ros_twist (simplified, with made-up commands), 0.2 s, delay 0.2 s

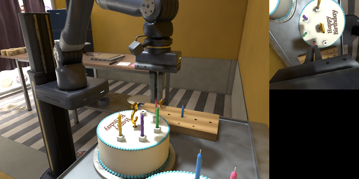R 615 -156 184, -1 -1 -100, -99 -12 1, 7. Base. Camera 825 -585 378, -52 78 -35, 84 54 -2

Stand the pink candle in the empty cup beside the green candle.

twist: {linear: {x: 0.000, y: -0.001, z: -0.061}, angular: {x: 0.00, y: 0.00, z: 0.00}}
gripper: {position: 0.004}
cmd_vel: {linear: {x: 0.000, y: 0.000}, angular: {z: 0.00}}
